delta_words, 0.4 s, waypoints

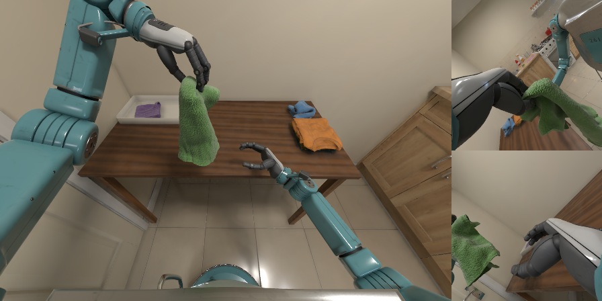R 67 404 334, -98 -21 -4, -3 -5 100, 62, tips 15 9 124, 21 85 125, 4 85 125. L -71 165 346, 33 94 -8, -91 34 22, 2, tips 19 -41 123, 22 -59 126, 5 -56 124. Base. Head 0 49. Camera 1351, 0 75 66, 100 0 0

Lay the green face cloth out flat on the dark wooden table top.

R left 5 down 3 away 3 tipnear 3 cw 1 tipleft 8 open 1t500500500i500500500m500500500 L right 4 up 7 cw 6 close 2t499485494i499513495m500503498 B500500500 E501500
